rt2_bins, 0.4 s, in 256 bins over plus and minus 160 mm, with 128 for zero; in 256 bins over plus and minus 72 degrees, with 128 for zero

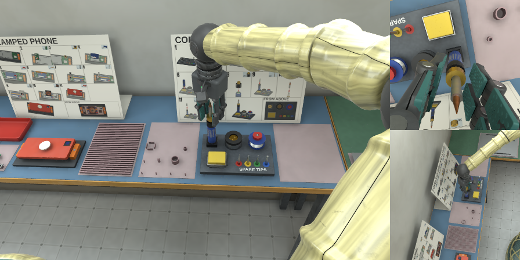R 696 83 153, -1 1 -100, 5 100 1, 34. Camera 181 -227 755, 54 39 -74, 52 -85 -7

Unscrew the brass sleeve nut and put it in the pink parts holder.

0 128 128 128 127 128 45 176
